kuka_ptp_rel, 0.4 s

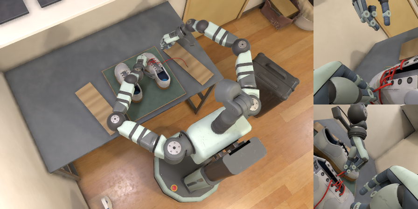R joints 103 33 72 66 30 -44 -102, 611 -93 930, 4 30 -95, 26 92 30, 9, tips 13 24 105, 13 53 105, 5 37 63, -8 34 56. L joints 84 36 93 91 34 12 -74, 609 35 867, 14 -32 -94, -81 51 -30, 0, tips 12 -35 106, 14 -43 105, 5 -37 56, -8 -35 49. Torso joints 639. Base. Camera -35 455 2260, 26 -23 -94, -52 -85 6

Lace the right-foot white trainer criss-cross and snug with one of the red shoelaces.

R: GRIP(8.8)
L: PTP_REL {A1 -0.91, A2 0.01, A3 0.30, A4 2.83, A5 0.21, A6 5.01, A7 5.43}
L: GRIP(0.2)
